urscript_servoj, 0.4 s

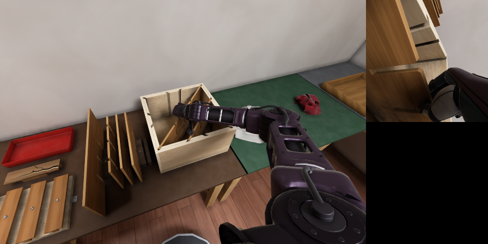R joints 57 48 -82 84 25 -33 14, 610 -244 177, 40 -38 -83, 74 67 5, 3, tips 12 31 104, 20 46 106, 5 47 105, -8 33 50, -17 32 45. Torso joints 826. Base. Head -24 49. Camera 122 -33 745, 60 -27 -76, -41 -91 0
servoj([1.0033, 0.8448, -1.4310, 1.4600, 0.4368, -0.5807, 0.2501])
rq_move(247)
set_thumb([0.012, 0.031, 0.104])
set_index([0.020, 0.046, 0.106])
set_middle([0.005, 0.047, 0.105])
set_ring([-0.008, 0.033, 0.050])
set_little([-0.017, 0.032, 0.045])
set_torso([0.826])
set_base([0.000, 0.000, 0.0000])
set_head([-0.4188, 0.8557])

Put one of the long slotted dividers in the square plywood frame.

servoj([1.0156, 0.8482, -1.4434, 1.4508, 0.4841, -0.5647, 0.2315])
rq_move(233)
set_thumb([0.012, 0.028, 0.104])
set_index([0.020, 0.050, 0.106])
set_middle([0.005, 0.050, 0.105])
set_ring([-0.008, 0.033, 0.049])
set_little([-0.017, 0.032, 0.046])
set_base([0.000, 0.000, -0.0001])
set_head([-0.4170, 0.8551])
